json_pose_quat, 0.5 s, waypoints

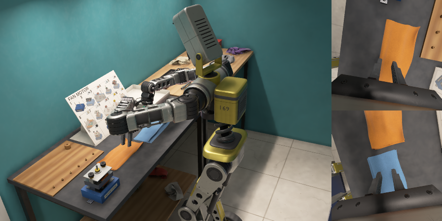R 393 48 69, 2 26 -97, 100 -3 1, 28. L 389 242 69, 1 26 -97, 100 -2 0, 27. Base. Camera -476 1312 970, 44 -76 -47, -88 -47 -7
{"right": {"position": [0.393, 0.048, 0.069], "rotation": [0.088, -0.709, -0.693, -0.098], "gripper": 0.028}, "left": {"position": [0.389, 0.242, 0.069], "rotation": [0.090, -0.709, -0.693, -0.094], "gripper": 0.027}, "base": [0.000, 0.000, 0.000]}

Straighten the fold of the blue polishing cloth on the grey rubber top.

{"right": {"position": [0.356, -0.072, 0.062], "rotation": [0.089, -0.709, -0.693, -0.095], "gripper": 0.031}, "left": {"position": [0.352, 0.124, 0.062], "gripper": 0.031}, "base": [0.000, 0.000, -0.001]}
